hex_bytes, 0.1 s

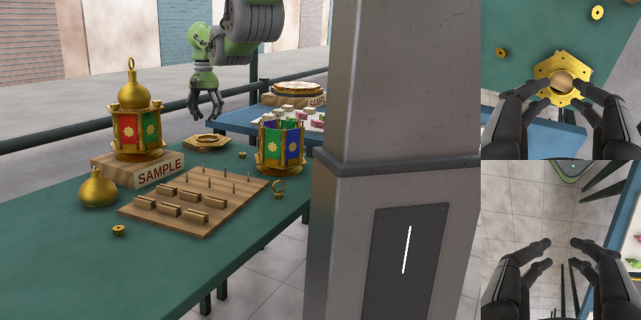R 624 219 1240, 0 100 0, -90 0 44, 28, tips 19 -22 146, 18 22 146, -18 22 146, -18 -22 146. L -115 309 1295, 1 100 -1, -94 2 34, 34, tips 19 25 146, 18 -25 147, -18 -25 147, -18 25 147. Base. Camera 422, 0 34 94, 100 0 0

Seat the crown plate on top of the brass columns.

800800800800800800C5C8008008008008008008008008008008008007FC807888800800800BB9800800800800800800800800800800800800800800800
